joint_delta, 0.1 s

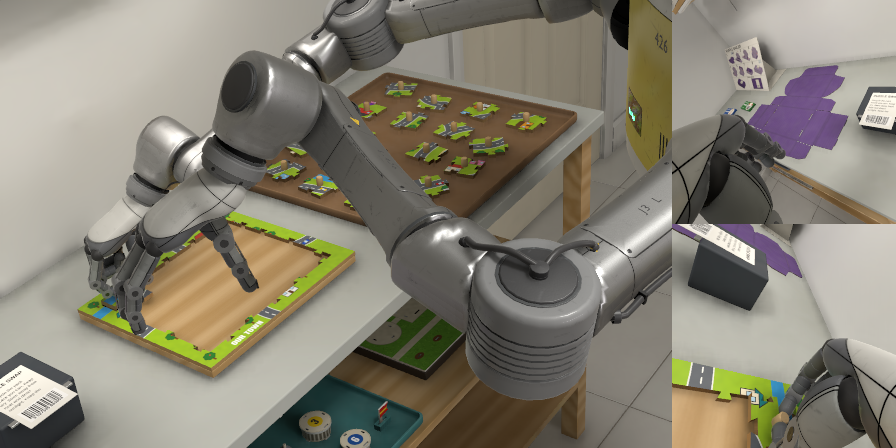R joints 68 39 -83 62 68 -33 28, 846 -217 836, 2 1 -100, 94 35 2, 0, tips 18 39 122, 19 63 124, 7 48 74, -11 45 66. L joints 70 57 -53 113 54 -96 78, 694 223 1111, -1 0 -100, -97 -26 1, 104, tips 9 10 133, 25 -112 135, 6 -113 135, -11 -113 131. Torso joints 732. Base. Camera 569 1200 1764, -3 -85 -52, -99 9 -10

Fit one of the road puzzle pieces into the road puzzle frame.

R498497500496498502500499t500503499i500497499m500500500r500500500 B500500500
